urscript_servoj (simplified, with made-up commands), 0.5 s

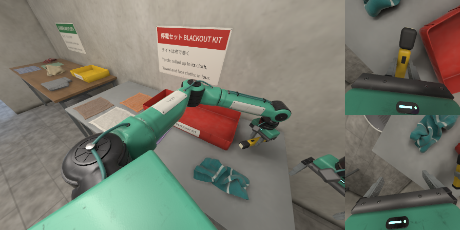R joints 92 37 -87 111 -87 93 -82, 526 -125 231, 0 0 -100, 40 92 0, 110. L joints 89 18 -98 71 91 -82 30, 702 77 134, 1 0 -100, 38 92 1, 29. Torso joints 646. Base. Head 50 40. Camera 112 65 647, 49 59 -64, 77 -64 0
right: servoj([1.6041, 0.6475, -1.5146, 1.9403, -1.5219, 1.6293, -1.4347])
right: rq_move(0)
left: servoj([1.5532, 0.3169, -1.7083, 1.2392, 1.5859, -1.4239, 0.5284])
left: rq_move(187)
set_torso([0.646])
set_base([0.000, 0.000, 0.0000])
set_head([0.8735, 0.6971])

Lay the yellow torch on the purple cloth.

right: servoj([1.5573, 0.7344, -1.5501, 2.0717, -1.5735, 1.5897, -1.0350])
left: servoj([1.5586, 0.3601, -1.7181, 1.4753, 1.5633, -1.4167, 0.3577])
left: rq_move(200)
set_torso([0.647])
